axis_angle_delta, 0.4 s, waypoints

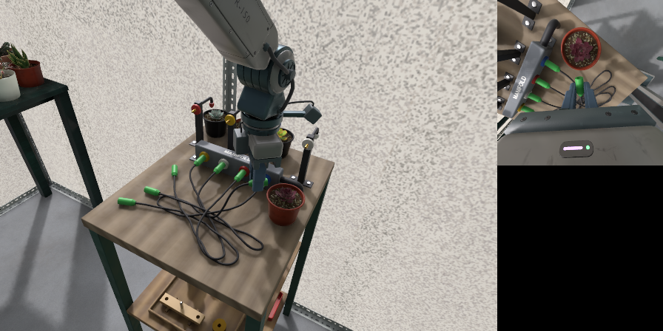R 577 -147 101, 0 -1 -100, -90 -43 1, 14. Camera 136 -206 477, 78 14 -61, 22 -97 6

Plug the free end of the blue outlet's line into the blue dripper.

position: 7.7 2.1 2.7; rotation: -0.01 -0.01 1.00 40.9; gripper: 0.0
